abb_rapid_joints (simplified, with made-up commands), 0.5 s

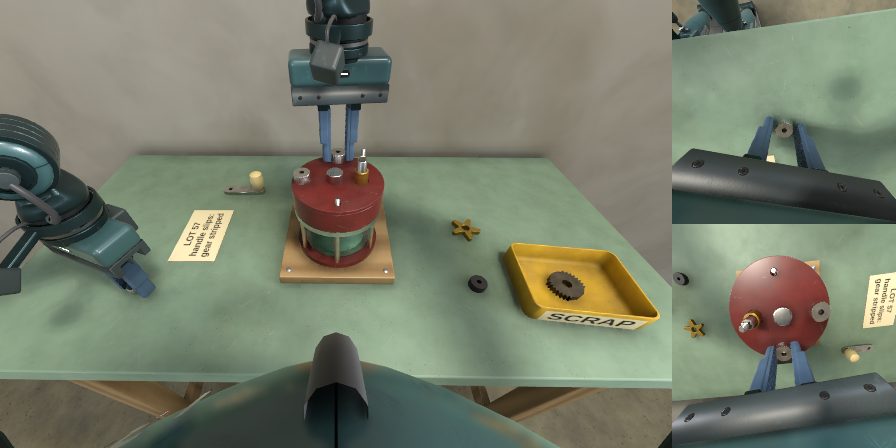R joints 137 3 -128 81 -35 75 47, 453 -3 153, 0 0 -100, -10 99 0, 20. L joints 117 76 -114 133 -84 87 34, 324 292 15, 0 0 -100, 35 94 0, 30. Torso joints 248. Base. Head 0 46. Camera 110 0 357, 70 0 -72, 0 -100 0
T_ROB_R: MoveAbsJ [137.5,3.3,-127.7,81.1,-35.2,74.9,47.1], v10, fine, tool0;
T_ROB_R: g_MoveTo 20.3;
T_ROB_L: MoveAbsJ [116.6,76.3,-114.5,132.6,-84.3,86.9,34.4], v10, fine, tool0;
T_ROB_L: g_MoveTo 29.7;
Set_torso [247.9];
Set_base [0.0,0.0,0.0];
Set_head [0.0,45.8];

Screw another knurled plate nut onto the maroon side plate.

T_ROB_R: MoveAbsJ [138.9,2.3,-130.1,81.3,-32.9,73.6,113.0], v20, fine, tool0;
T_ROB_R: g_MoveTo 0.0;
T_ROB_L: MoveAbsJ [116.7,76.2,-114.4,132.5,-84.2,87.0,34.4], v10, fine, tool0;
Set_head [0.0,45.7];
